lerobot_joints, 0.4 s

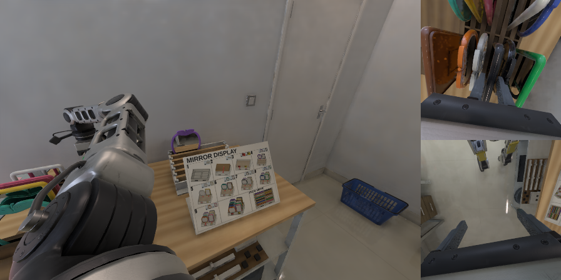R joints 127 37 -90 113 -54 98 -102, 323 -110 404, 0 0 -100, 0 100 0, 110. L joints 127 68 77 54 66 81 47, -15 756 221, 0 -1 -100, 19 98 -1, 26. Torso joints 476. Base. Head 55 25. Camera 93 75 562, 52 74 -42, 82 -57 0
{"right_j1.pos": 126.8, "right_j2.pos": 36.8, "right_j3.pos": -90.2, "right_j4.pos": 112.6, "right_j5.pos": -54.2, "right_j6.pos": 98.1, "right_j7.pos": -101.6, "right_grip.pos": 100, "left_j1.pos": 127.1, "left_j2.pos": 68.1, "left_j3.pos": 76.9, "left_j4.pos": 54.5, "left_j5.pos": 66.1, "left_j6.pos": 80.6, "left_j7.pos": 46.8, "left_grip.pos": 24, "t1.pos": 476.3, "forward.pos": 0.0, "left.pos": 0.0, "turn_left.pos": 0.0, "pan.pos": 55.1, "tilt.pos": 25.0}

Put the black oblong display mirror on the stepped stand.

{"right_j1.pos": 126.8, "right_j2.pos": 36.8, "right_j3.pos": -90.2, "right_j4.pos": 112.6, "right_j5.pos": -54.2, "right_j6.pos": 98.1, "right_j7.pos": -101.5, "right_grip.pos": 100, "left_j1.pos": 127.2, "left_j2.pos": 68.1, "left_j3.pos": 76.8, "left_j4.pos": 54.4, "left_j5.pos": 66.1, "left_j6.pos": 80.7, "left_j7.pos": 46.8, "left_grip.pos": 0, "t1.pos": 476.3, "forward.pos": 0.2, "left.pos": 0.0, "turn_left.pos": 0.0, "pan.pos": 55.0, "tilt.pos": 25.0}
